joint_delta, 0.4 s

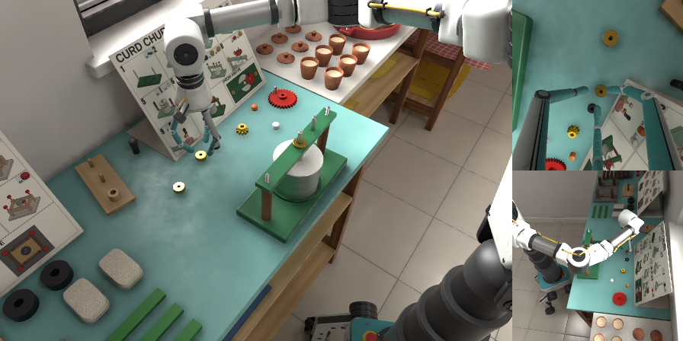R joints 68 49 -73 71 -104 85 -124, 602 -323 849, -1 0 -100, 81 -59 -1, 42, tips 0 -27 199, 23 14 199, -24 14 200. Torso joints 392. Base. Camera 370 333 1556, 9 -64 -76, -99 -14 0

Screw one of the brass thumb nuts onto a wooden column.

R493489499475495483492501t500500500i500500500m500500500 B500500500
